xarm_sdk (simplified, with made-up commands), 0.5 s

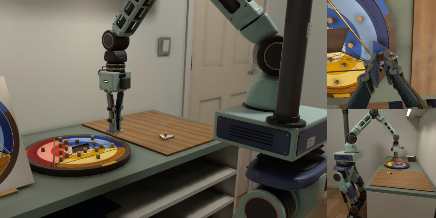R 490 175 87, 0 0 -100, 17 -98 0, 10. Base. Camera -410 918 410, 66 -72 -22, -73 -68 4
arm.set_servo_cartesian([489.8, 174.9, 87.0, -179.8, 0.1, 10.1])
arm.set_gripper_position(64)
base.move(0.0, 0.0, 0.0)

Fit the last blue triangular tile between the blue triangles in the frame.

arm.set_servo_cartesian([508.0, 222.3, 86.3, -179.6, 0.1, -30.4])
arm.set_gripper_position(41)
base.move(0.0, 0.3, 0.0)
